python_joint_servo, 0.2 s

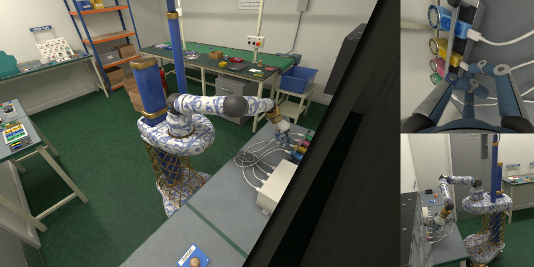R joints -1 74 67 100 63 -71 123, 553 346 56, 62 3 -79, -77 23 -59, 17, tips 0 28 101, 11 5 138, -3 8 136. Torso joints 520. Base. Camera 724 -497 759, -56 54 -63, 73 68 -7
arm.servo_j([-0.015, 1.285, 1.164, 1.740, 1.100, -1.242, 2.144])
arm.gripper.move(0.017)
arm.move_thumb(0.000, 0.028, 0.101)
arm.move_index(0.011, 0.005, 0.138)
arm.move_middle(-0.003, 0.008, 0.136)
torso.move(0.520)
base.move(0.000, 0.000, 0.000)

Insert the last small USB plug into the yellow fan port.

arm.servo_j([-0.019, 1.290, 1.156, 1.718, 1.086, -1.236, 2.137])
arm.gripper.move(0.002)
arm.move_thumb(0.000, 0.028, 0.102)
arm.move_index(-0.003, -0.002, 0.130)
arm.move_middle(0.006, -0.004, 0.126)
